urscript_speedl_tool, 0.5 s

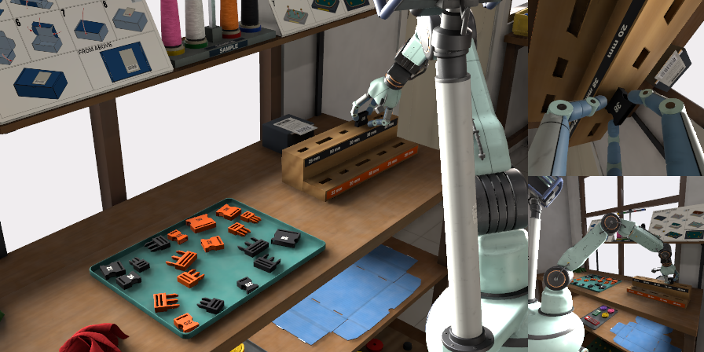R 290 750 1822, -39 84 38, -59 -54 60, 41, tips 0 -23 144, 28 12 146, -29 12 146. Base. Camera 879, 0 46 89, 100 1 0

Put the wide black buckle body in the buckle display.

speedl(in_tool([-0.002, -0.003, 0.003, 0.18, 0.00, 0.00]), a=5)
rq_move(209)
set_thumb([0.000, 0.000, 0.000])
set_index([0.000, 0.000, 0.000])
set_middle([0.000, 0.000, 0.000])
set_base([0.000, 0.000, 0.000])
